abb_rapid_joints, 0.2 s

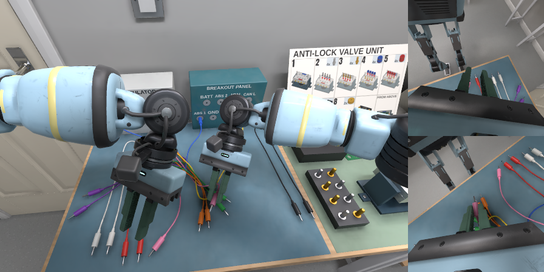R joints 108 20 -96 82 -55 86 -100, 416 -27 78, -62 25 -75, 37 93 0, 11. L joints 123 24 -101 108 -52 103 -121, 316 121 163, -59 29 -75, 44 90 0, 23. Torso joints 408. Base. Head 0 46. Camera 193 0 515, 70 0 -72, 0 -100 0
T_ROB_R: MoveAbsJ [107.7,19.6,-95.6,81.8,-55.4,86.1,-100.3], vmax, fine, tool0;
T_ROB_R: g_MoveTo 11.4;
T_ROB_L: MoveAbsJ [123.0,23.5,-101.1,108.4,-51.9,102.7,-121.3], vmax, fine, tool0;
T_ROB_L: g_MoveTo 22.8;
Set_torso [407.9];
Set_base [0.0,0.0,0.0];
Set_head [0.0,45.8];

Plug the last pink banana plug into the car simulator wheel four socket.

T_ROB_R: MoveAbsJ [108.8,22.7,-95.5,75.8,-54.9,92.2,-107.0], vmax, fine, tool0;
T_ROB_R: g_MoveTo 0.0;
T_ROB_L: MoveAbsJ [119.8,15.1,-106.2,97.3,-57.3,102.0,-130.8], vmax, fine, tool0;
Set_torso [408.7];
Set_base [-0.1,0.0,0.0];
